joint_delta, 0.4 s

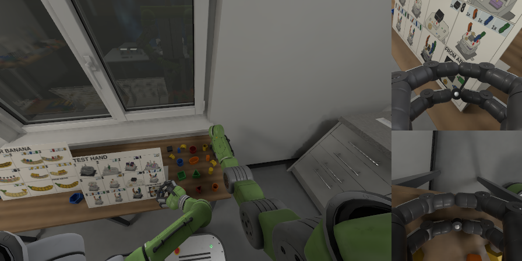R joints -2 27 22 38 140 102 -42, 618 -211 0, 4 -13 -99, -97 -22 -1, 0, tips 18 -8 130, 18 5 130, -18 13 130, -18 -13 130. L joints -59 -52 80 55 70 134 -34, 363 139 121, 55 71 -44, 79 -61 0, 0, tips 19 8 130, 18 -5 130, -18 -13 130, -18 13 130. Torso joints 713. Base. Camera 113 -8 800, 68 -7 -73, -10 -100 0

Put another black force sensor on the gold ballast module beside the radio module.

R500494509504495510494500t500502499i500497498m500498499r500503499 Lt500498499i500502498m500503499r500497499 B500500500
